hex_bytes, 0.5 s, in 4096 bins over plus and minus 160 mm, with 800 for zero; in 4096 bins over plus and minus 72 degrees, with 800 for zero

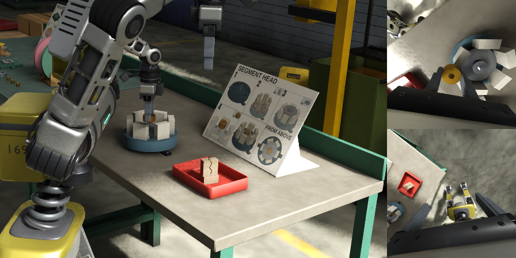R 46 312 1344, 0 100 0, -5 0 -100, 110. L -123 658 1950, 0 100 -1, 11 1 99, 41. Base. Camera 798, 1 34 94, 100 -4 0

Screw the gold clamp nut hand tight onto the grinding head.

80080080080080080000083AC058D98027FB49BB93800800800
